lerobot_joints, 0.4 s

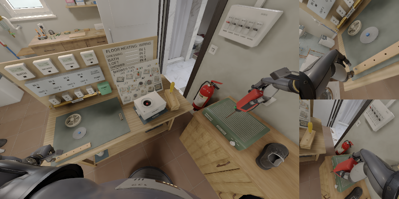R joints 84 88 -70 121 72 -75 43, 469 -401 389, 0 0 -100, 99 -15 0, 35, tips 27 22 124, 20 73 126, 3 71 125, -13 63 121, -28 67 109. L joints -2 103 -83 117 -22 -48 147, 166 574 65, -12 13 -98, -76 -65 0, 8, tips 15 -31 124, 15 -63 126, 6 -44 74, -9 -40 66, -21 -39 59. Torso joints 811. Base. Head 8 50. Camera 127 10 718, 64 9 -77, 14 -99 0
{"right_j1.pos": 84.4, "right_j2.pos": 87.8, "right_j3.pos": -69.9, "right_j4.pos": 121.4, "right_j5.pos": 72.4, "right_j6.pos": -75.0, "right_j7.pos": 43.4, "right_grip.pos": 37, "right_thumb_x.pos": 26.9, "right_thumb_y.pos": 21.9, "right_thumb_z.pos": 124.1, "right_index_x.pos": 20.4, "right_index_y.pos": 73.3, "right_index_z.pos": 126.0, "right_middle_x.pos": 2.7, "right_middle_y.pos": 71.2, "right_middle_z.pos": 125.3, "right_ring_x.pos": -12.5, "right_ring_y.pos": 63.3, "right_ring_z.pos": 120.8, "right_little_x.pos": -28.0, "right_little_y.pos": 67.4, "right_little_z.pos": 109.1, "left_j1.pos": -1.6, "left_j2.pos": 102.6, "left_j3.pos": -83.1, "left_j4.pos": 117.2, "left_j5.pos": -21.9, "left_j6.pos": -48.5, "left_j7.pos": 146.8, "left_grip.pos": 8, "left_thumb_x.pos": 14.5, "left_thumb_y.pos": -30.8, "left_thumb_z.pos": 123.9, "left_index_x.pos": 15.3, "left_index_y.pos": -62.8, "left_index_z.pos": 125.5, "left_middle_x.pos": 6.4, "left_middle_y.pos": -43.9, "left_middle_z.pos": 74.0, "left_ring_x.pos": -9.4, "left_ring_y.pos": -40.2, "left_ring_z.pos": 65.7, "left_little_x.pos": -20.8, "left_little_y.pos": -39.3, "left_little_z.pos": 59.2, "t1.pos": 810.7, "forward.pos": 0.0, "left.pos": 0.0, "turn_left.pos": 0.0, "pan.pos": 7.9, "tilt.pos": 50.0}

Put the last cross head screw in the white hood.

{"right_j1.pos": 84.5, "right_j2.pos": 87.8, "right_j3.pos": -69.8, "right_j4.pos": 121.4, "right_j5.pos": 72.5, "right_j6.pos": -75.1, "right_j7.pos": 43.4, "right_grip.pos": 21, "right_thumb_x.pos": 24.8, "right_thumb_y.pos": 37.8, "right_thumb_z.pos": 120.7, "right_index_x.pos": 20.5, "right_index_y.pos": 61.3, "right_index_z.pos": 123.8, "right_middle_x.pos": 3.0, "right_middle_y.pos": 67.6, "right_middle_z.pos": 124.2, "right_ring_x.pos": -12.3, "right_ring_y.pos": 62.2, "right_ring_z.pos": 120.5, "right_little_x.pos": -28.0, "right_little_y.pos": 67.3, "right_little_z.pos": 109.1, "left_j1.pos": -1.7, "left_j2.pos": 97.8, "left_j3.pos": -83.0, "left_j4.pos": 113.1, "left_j5.pos": -22.1, "left_j6.pos": -49.0, "left_j7.pos": 146.1, "left_grip.pos": 7, "left_thumb_x.pos": 14.7, "left_thumb_y.pos": -31.4, "left_thumb_z.pos": 124.0, "left_index_x.pos": 15.2, "left_index_y.pos": -62.7, "left_index_z.pos": 125.5, "left_middle_x.pos": 6.3, "left_middle_y.pos": -44.0, "left_middle_z.pos": 74.2, "left_ring_x.pos": -9.5, "left_ring_y.pos": -40.2, "left_ring_z.pos": 65.3, "left_little_x.pos": -20.6, "left_little_y.pos": -39.3, "left_little_z.pos": 59.3, "t1.pos": 810.9, "forward.pos": 0.0, "left.pos": 0.1, "turn_left.pos": 0.0, "pan.pos": 7.9, "tilt.pos": 50.0}
